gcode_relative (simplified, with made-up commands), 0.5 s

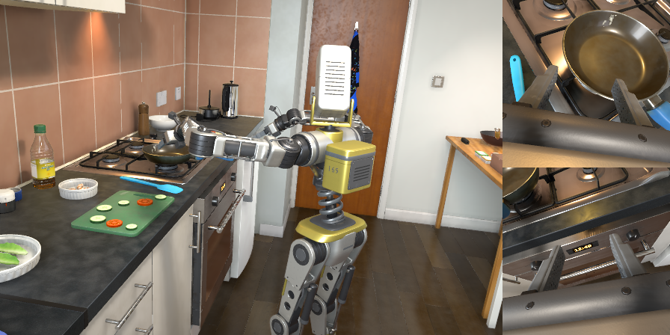R 540 -84 151, 70 44 -56, 53 -85 0, 60. L 592 368 150, 83 -3 -56, -4 -100 0, 72. Base. Camera -992 1303 618, 71 -64 -29, -65 -76 6

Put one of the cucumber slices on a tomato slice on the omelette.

T1 G91 G1 X-0.2 Y-1.7 Z-0.1
T2 G91 G1 X0.8 Y-1.7 Z-0.7
M100 (base) -72.5 -5.1 7.9
